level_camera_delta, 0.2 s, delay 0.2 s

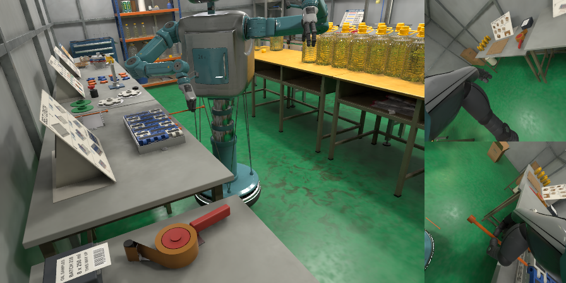R -145 481 1366, -11 98 14, 36 17 -92, 0, tips 18 36 106, 19 54 107, 7 44 68. L 375 176 1232, 0 100 0, 10 0 99, 96, tips 15 26 116, 21 -120 116, 4 -119 117. Base. Camera 1365, -3 43 90, 100 8 0

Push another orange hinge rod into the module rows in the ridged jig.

R492502499t500501500i500499499m500500500 L500500500500500500500t500500500i500500500m500500500
